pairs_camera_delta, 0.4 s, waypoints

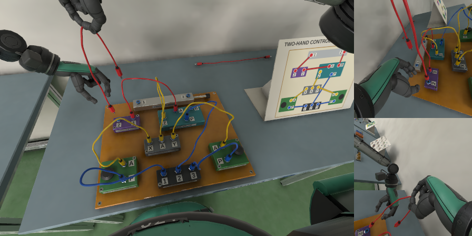R -204 -201 335, -37 38 85, -80 -60 -8, 0, tips 18 39 107, 19 52 108, 7 45 63, -10 43 56, -22 42 51. L -255 -73 503, 22 74 64, -68 58 -44, 29, tips 15 -25 125, 24 -69 126, 7 -69 125, -10 -40 66, -21 -39 59. Base. Head -11 49. Camera 1315, 2 -58 -81

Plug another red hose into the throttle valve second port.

R: position x=+0 y=+0 z=+0 thumb thumb_x=+1 thumb_y=+7 thumb_z=-4 index index_x=+2 index_y=-6 index_z=-4 middle middle_x=+0 middle_y=+0 middle_z=+0 ring ring_x=+0 ring_y=+0 ring_z=+0 little little_x=+0 little_y=+0 little_z=+0 | L: position x=+1 y=+0 z=+0 rotation rx=+0.1 ry=+0.0 rz=+0.0 grip=-1 ring ring_x=+0 ring_y=+0 ring_z=+0 little little_x=+1 little_y=+0 little_z=+0 | base forward=+0 left=+0 turn_left=+0.0
